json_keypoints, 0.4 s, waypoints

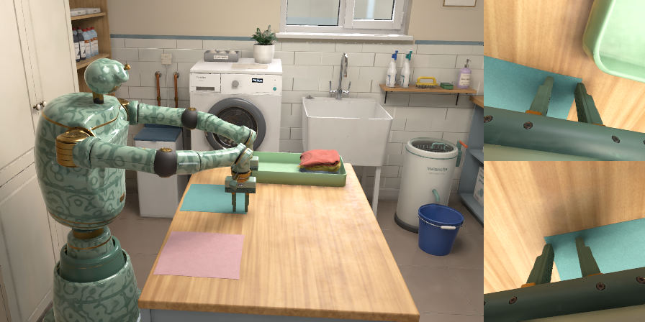R 635 -108 14, 0 0 -100, -100 1 0, 33. L 642 106 14, 1 -1 -100, 100 -3 1, 33. Base. Camera 703 -1603 778, -4 93 -36, 100 5 1
{"right": {"points": [634.9, -108.5, 133.7, 662.0, -108.2, 13.7, 608.7, -107.7, 13.6]}, "left": {"points": [640.9, 107.2, 134.3, 668.3, 105.1, 14.5, 615.3, 106.5, 14.1]}, "base": [0.0, 0.0, 0.000]}

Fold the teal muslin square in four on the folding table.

{"right": {"points": [630.5, -108.6, 130.0, 652.5, -108.2, 10.1, 609.2, -107.8, 9.9]}, "left": {"points": [637.0, 107.1, 132.2, 659.3, 105.1, 12.4, 616.3, 106.2, 12.1]}, "base": [0.0, -0.5, 0.000]}
